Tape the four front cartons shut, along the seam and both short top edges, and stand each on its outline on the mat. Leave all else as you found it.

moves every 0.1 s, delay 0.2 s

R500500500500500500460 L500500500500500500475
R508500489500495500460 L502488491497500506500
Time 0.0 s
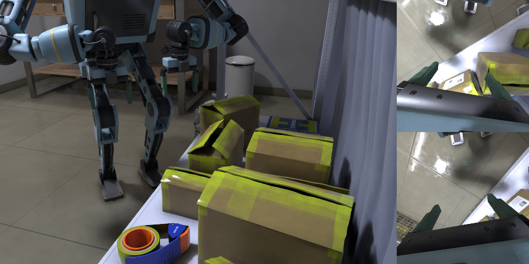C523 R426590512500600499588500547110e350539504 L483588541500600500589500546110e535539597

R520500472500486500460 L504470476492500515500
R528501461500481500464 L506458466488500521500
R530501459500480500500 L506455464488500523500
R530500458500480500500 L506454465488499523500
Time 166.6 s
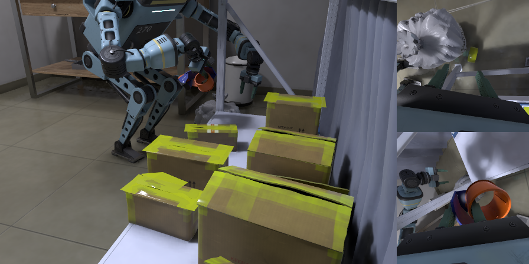C523 R512591624539571558461570441033e420565564 L566637687487598516574521436064e547558746

R501525500e501529502 L500526501e495536501
R500524501e501526501 L500523500e496532501
R500518500e501523499 L500519499e499527501
R500517499e502521498 L500518500e499525501
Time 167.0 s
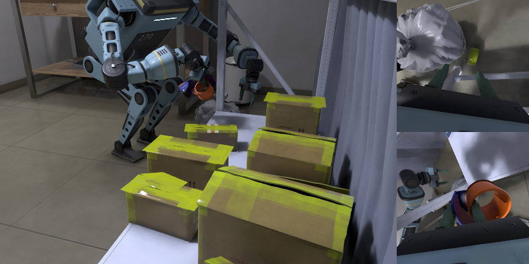C523 R512602624539571558461570441033e420577565 L566648687486598517574521436064e545572746

R500518500e501520499 L501518500e498525501
R499517500e500519499 L500517500e497524500
R499513500e501517499 L500513500e497522501
R500507500e501510500 L499507500e496515500
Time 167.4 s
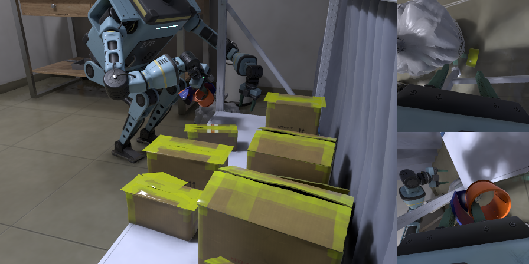C523 R512610624539571558461570441033e421587564 L566656686487598516574521436064e544584747

Le497506500
hold
hold
hold
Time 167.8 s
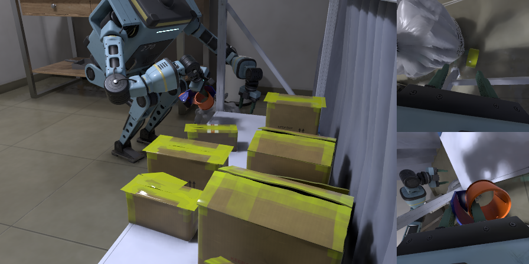C523 R512613624540571558461570441033e421592564 L566658686487598516574521436064e542591747

L499501501
L497501503
L496500504
L495500504
L495500503
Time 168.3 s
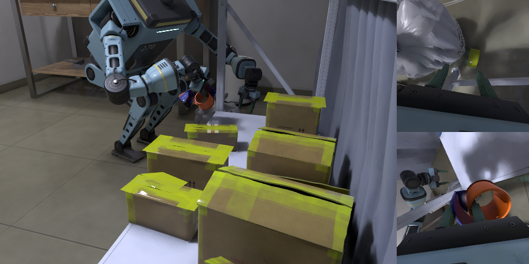C523 R512613624540571558461570441033e421592564 L565659687487598517574521436064e542591747

L496500503
L496500504
L495500504
L496500503
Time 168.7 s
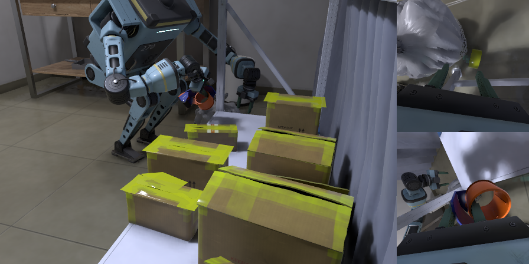C523 R512613624540571558461570441033e421592564 L563658689487598516574521436064e541591750

L496500503
L495500504
L495500504
L496500503
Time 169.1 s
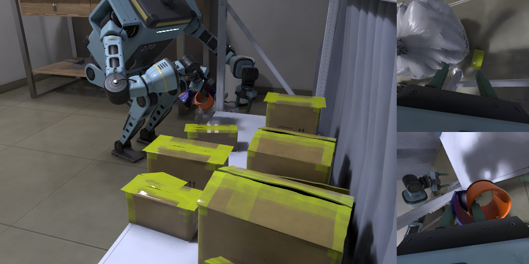C523 R512613624540571558461570441033e421592564 L561658690487598516574521436064e541591752

L496500503
L496500504
L496500504
L496500503
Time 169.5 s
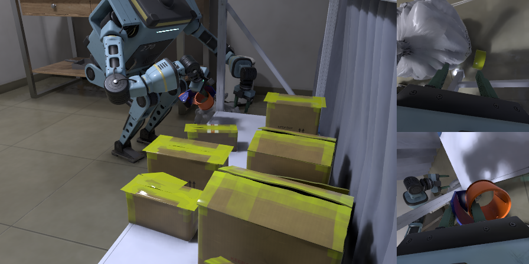C523 R512613624540571558461570441033e421592564 L559658692487598517574521436064e540591754

L496501503
L497501502
L499500501
hold
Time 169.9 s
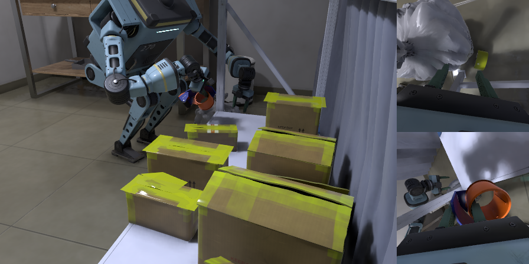C523 R512613624540571558461570441033e421592564 L557659694487598516574521436064e539590756

hold
L508509490498499500504
L516518479496498499500
L516521477496498499500
L514520481497498498500
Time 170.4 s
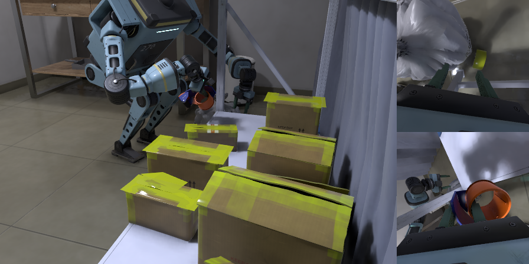C523 R512613624540571558461570441033e421592564 L560661691487598514575519436068e539591754

L511522485498498498500
L507525489498499499500
L503527494
L500528497
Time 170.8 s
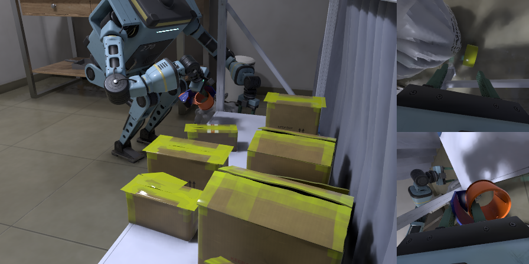C523 R512613624539571558461570441033e421592564 L565671682488599510577516438068e539595744

L499528499
L499528499
L498528499
L498525500
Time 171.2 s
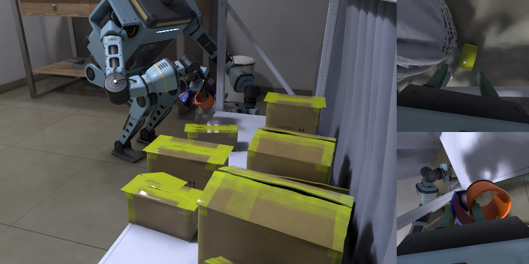C523 R512613624540571558461570441033e421592564 L566684681488599509577515438068e536598738

L499515500
hold
L501500500
hold
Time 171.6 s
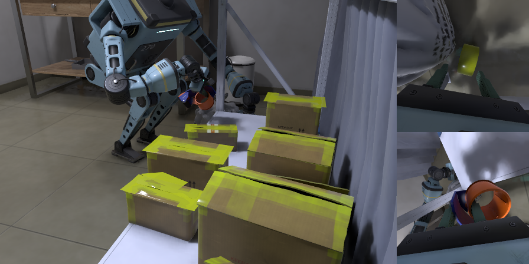C523 R512613624540571558461570441033e421592564 L565692681488599509577515438068e534601732

hold
L500502500
L500504500
L500506499
L500506499
